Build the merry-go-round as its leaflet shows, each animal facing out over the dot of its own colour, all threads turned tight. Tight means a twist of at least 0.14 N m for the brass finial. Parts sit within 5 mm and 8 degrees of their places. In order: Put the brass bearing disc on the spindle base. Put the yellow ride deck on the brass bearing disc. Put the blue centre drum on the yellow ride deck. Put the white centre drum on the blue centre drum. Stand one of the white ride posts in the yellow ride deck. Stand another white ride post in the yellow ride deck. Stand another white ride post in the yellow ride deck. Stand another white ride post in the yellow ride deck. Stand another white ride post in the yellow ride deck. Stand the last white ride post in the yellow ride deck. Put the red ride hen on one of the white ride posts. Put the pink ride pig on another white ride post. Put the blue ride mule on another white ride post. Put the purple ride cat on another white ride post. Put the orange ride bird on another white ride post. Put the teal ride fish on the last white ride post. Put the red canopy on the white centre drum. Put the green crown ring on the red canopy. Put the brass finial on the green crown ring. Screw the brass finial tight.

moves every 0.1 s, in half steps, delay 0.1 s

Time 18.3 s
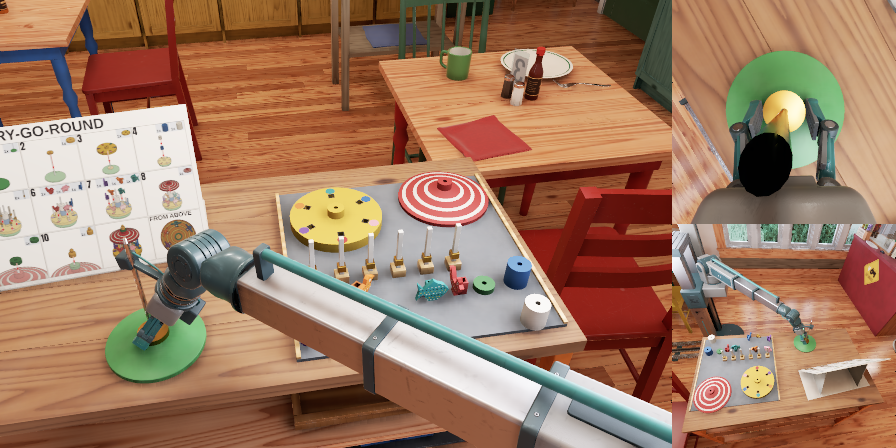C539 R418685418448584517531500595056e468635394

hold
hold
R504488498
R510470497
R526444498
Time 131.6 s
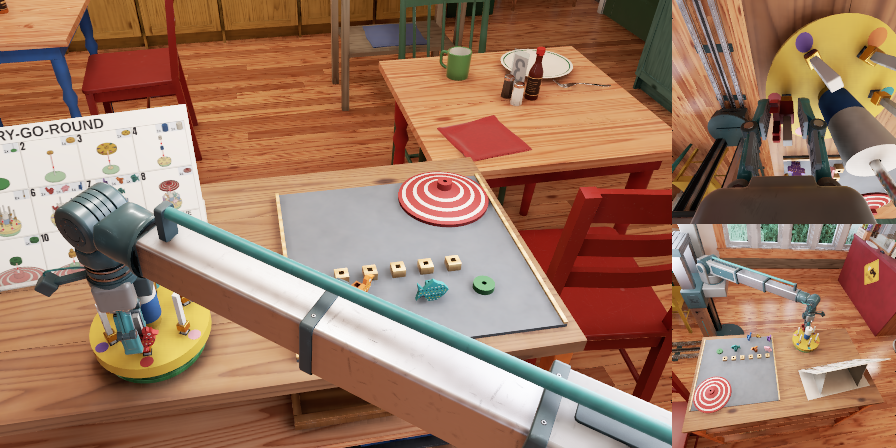C539 R419668401500600500484500599034e441612388

R502406502
R519396511500504500500
R540406525500510500500
R569444541500518500500
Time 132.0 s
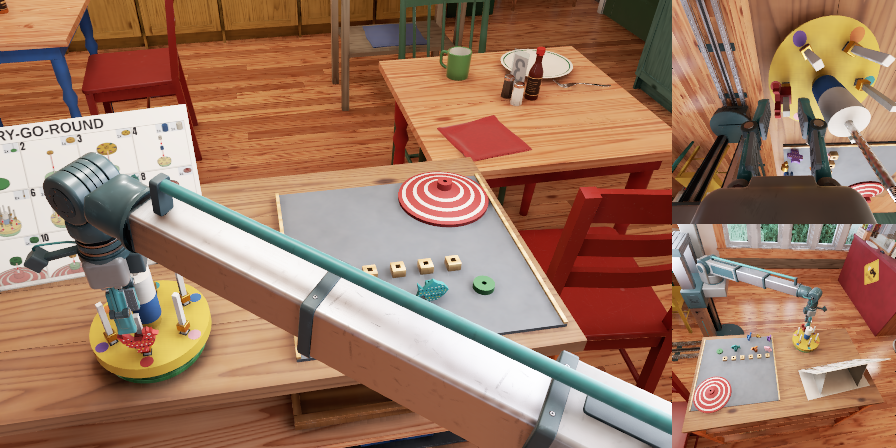C539 R419654401500600500485500599034e441600389

R590486555500522500500
R606524562500526500500
R610540566500528500503
R612546566500528498500
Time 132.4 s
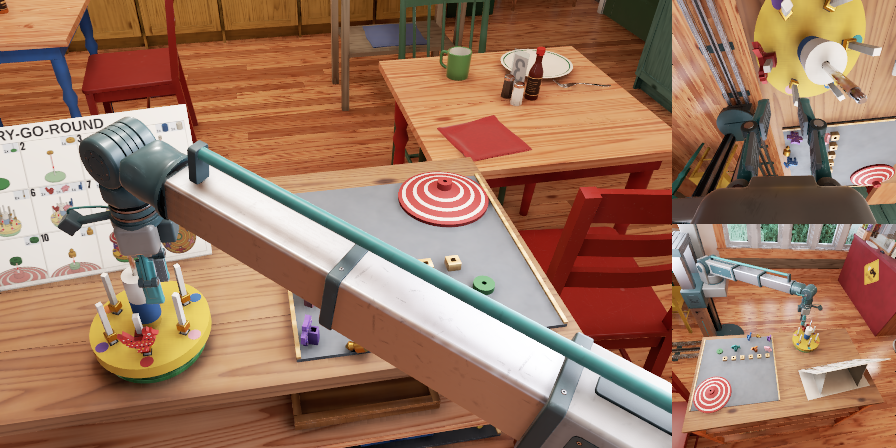C539 R432649409500600500496500600034e453595395

R610548566500528498500
R610548566500528500500
R612550566500528500500
R612548566500528500500
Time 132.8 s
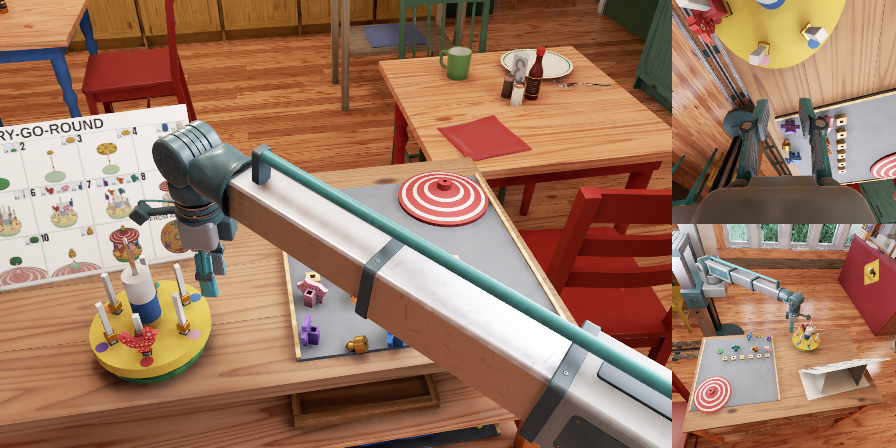C539 R450656419500600500512500599037e470602404

R612548566500528500500
R610546566500526500500
R608546564500526498500
R596542557500524498500
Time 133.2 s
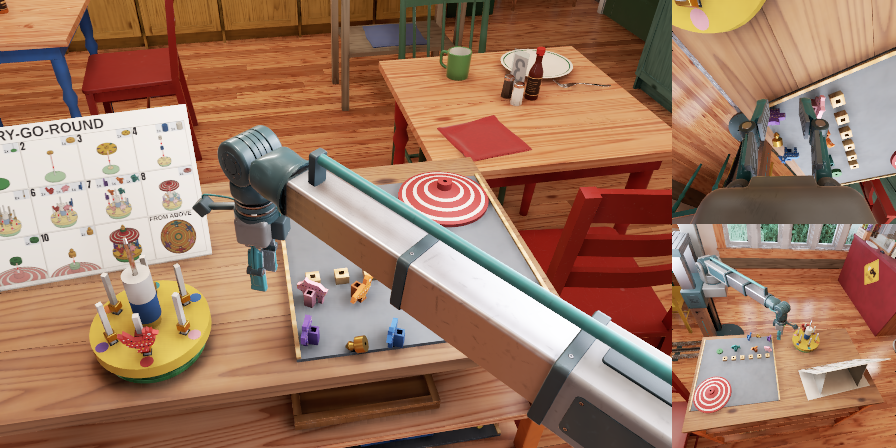C539 R468664430499600500527500596037e487609413

R579538548500520498500
R554536532500514500500
R531534518
R513524509
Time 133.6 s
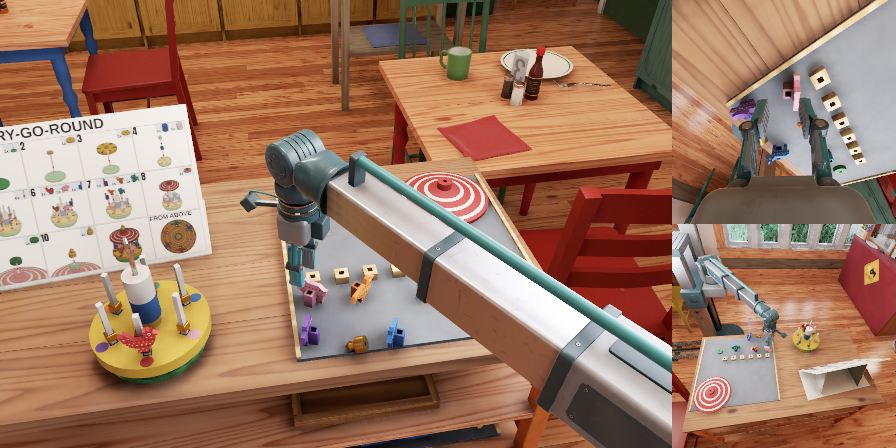C539 R482671438500600499539501592037e499615420

hold
hold
R500502500
hold
hold
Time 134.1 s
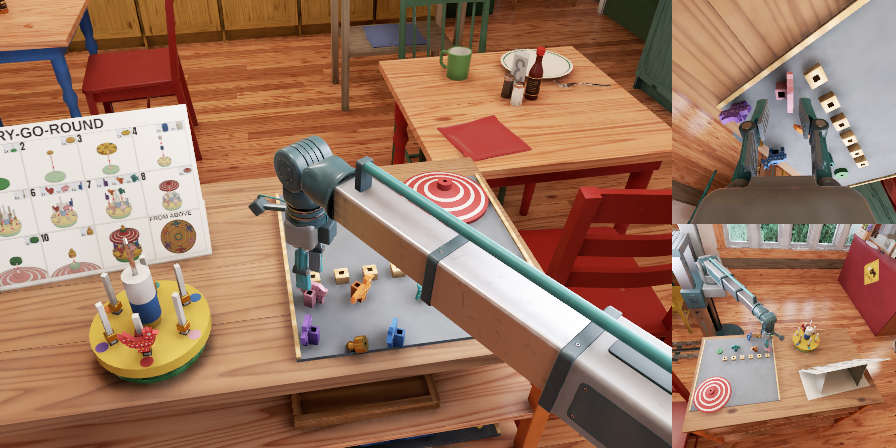C539 R484674440500600500540500592037e501618421

R500516500
R500534500
R500554500500502500500
R500562500
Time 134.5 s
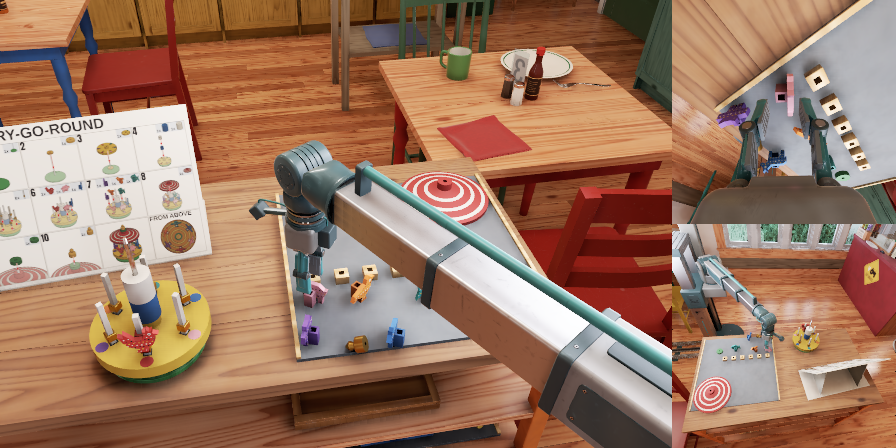C539 R484677440500600500540500592037e501620421

R500554498
R500542498
R500526498
R500512500
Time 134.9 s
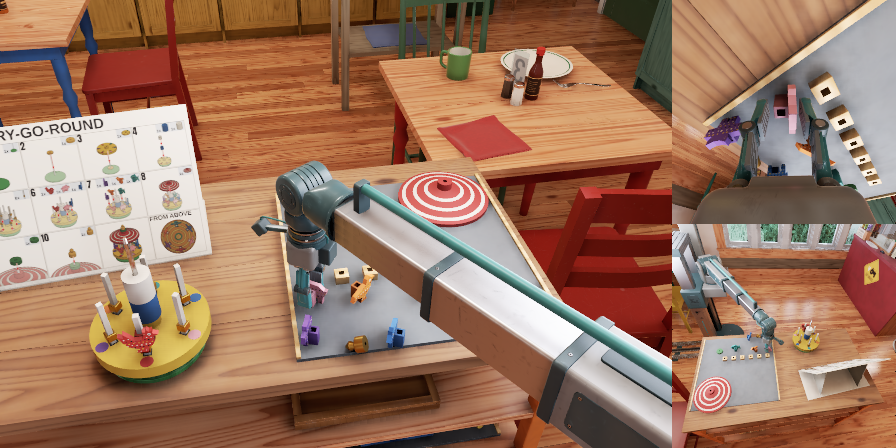C539 R484686439500600500541500591037e501628421

hold
R500500500500500500477
R500500500
hold
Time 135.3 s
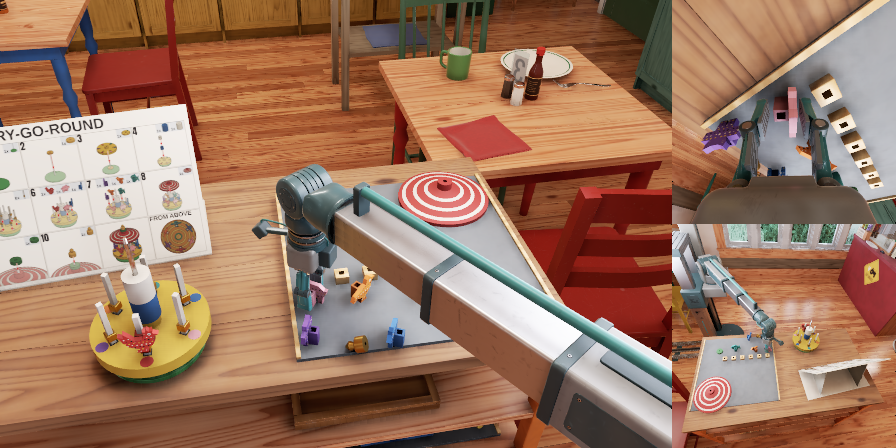C539 R484687439500600500541500591036e501629421

hold
hold
hold
hold
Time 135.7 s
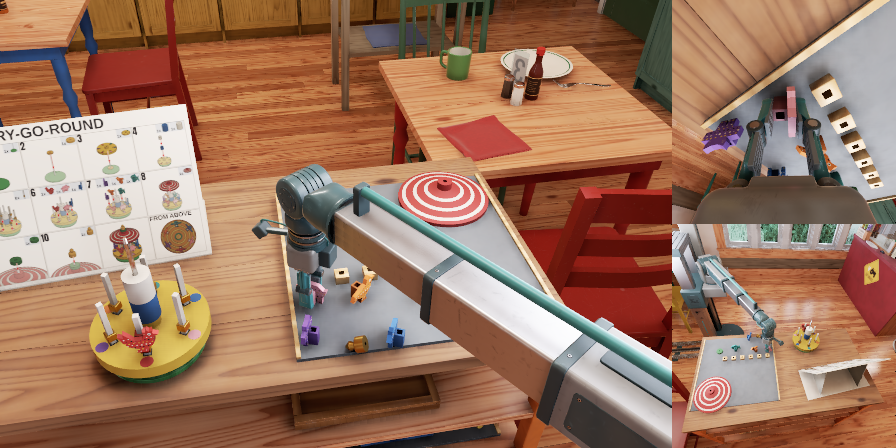C539 R484687439500600500541500591024e501629421

hold
R500482500
R498462500502502500500
R486436493502512500500
R469422482500526500500
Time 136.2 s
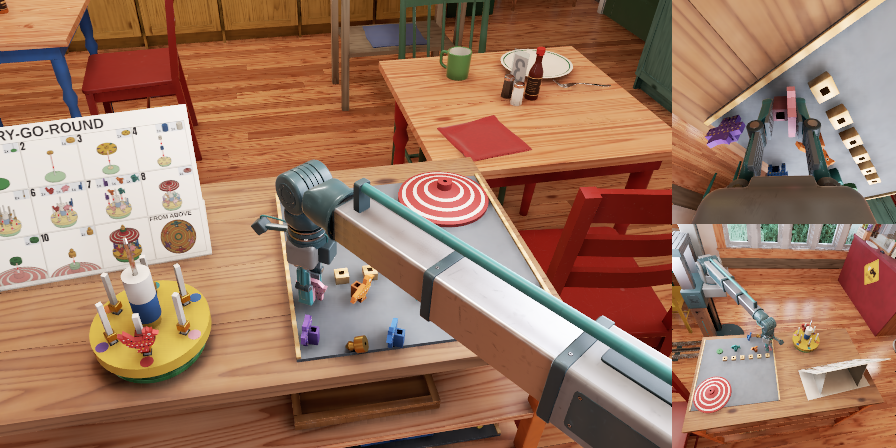C539 R484683439500600500541500591024e501627420

R444422468500548500500
R423428458500566500500
R409434451500580500500
R402436447500584500500
